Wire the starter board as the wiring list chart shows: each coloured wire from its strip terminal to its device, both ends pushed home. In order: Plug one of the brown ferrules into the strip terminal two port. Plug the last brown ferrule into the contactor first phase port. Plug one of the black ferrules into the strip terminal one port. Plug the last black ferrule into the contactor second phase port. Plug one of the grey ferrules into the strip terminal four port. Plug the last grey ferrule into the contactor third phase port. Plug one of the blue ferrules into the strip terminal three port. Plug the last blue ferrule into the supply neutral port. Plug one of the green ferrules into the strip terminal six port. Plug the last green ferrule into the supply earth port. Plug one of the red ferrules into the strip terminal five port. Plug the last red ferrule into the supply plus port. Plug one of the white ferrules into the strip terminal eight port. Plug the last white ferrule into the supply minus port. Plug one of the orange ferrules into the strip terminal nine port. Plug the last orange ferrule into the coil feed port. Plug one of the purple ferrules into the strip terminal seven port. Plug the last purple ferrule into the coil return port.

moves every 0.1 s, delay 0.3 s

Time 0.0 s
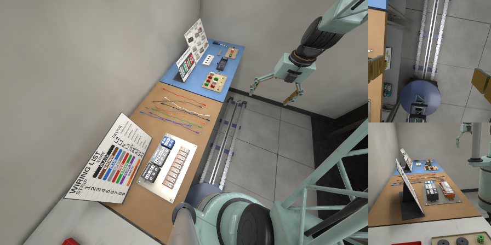C559 R625634374500600500591500459176e593457307 E523559

hold
E507490
E524466
E547433
E570400
E585379
E588374
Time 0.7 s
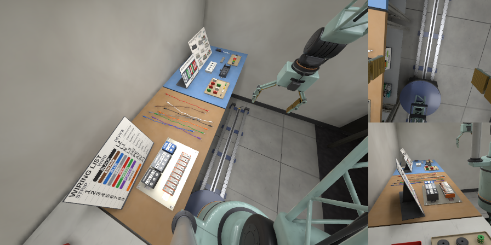C552 R635635362500600500588500452176e598459298 E528553

E579387
E559415
hold
hold
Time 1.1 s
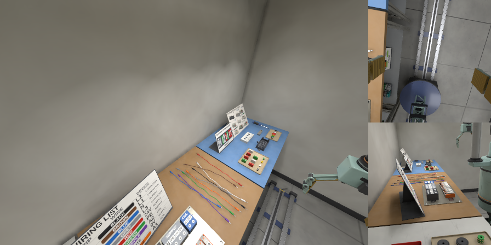C523 R671645303500600500567500425176e614469255 E548524

hold
hold
hold
hold
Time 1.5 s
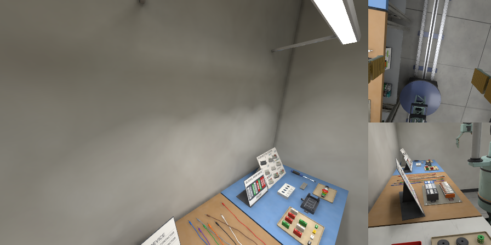C514 R678649282500600500557500418176e617473241 E555514

hold
R498502490500505502460
R495505478500511504460
R491509460500520507460
R488512447500527509460
R487514439500532511460
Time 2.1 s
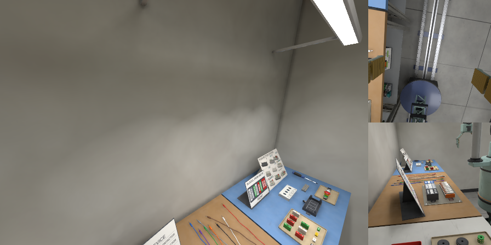C513 R678650279498600500553501415176e618473238 E555514

R486514437500533512460
R486514440500533512460
R487513442499532511460
R488512445498531511460
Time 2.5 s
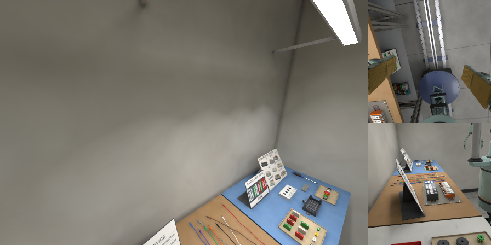C513 R672656253484599506509507401120e626473225 E555514

R488512448498530511460
R489511452499528511460
R491509462499523509460
R494506474499516506470
